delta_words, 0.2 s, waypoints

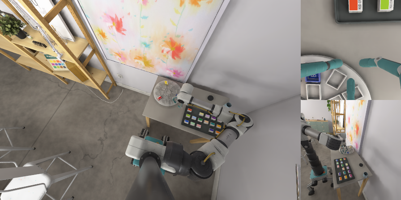R 253 1074 381, 0 100 0, -79 0 -61, 36, tips 0 -24 199, 21 12 199, -21 12 199. Base. Camera 1129, 0 93 36, 100 0 0

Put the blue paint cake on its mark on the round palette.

R right 41 down 1 near 99 cw 1 open 1t500500500i500500500m501500500 B500500500
